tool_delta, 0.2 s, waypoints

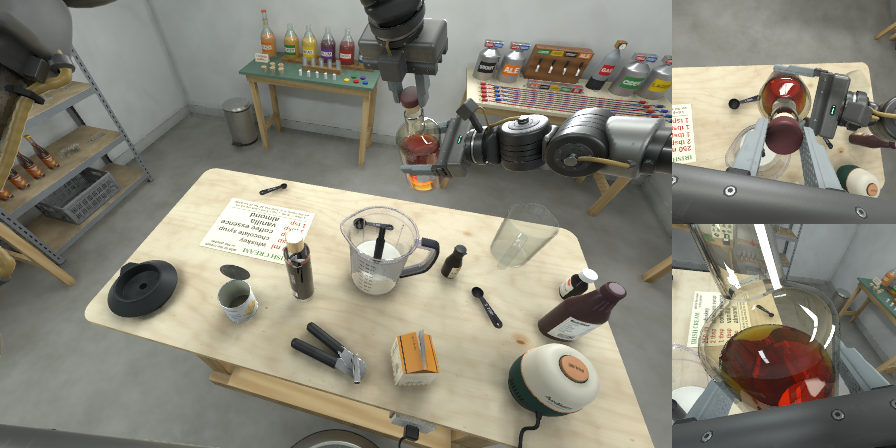R 172 372 544, -71 44 55, 36 -44 82, 87. L 126 226 487, 35 88 33, 83 -13 -54, 34. Base. Head 5 49. Camera 694, 0 75 66, 100 0 0

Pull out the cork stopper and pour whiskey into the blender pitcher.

R503500497500500499492 L499501496500500500493 B500500500
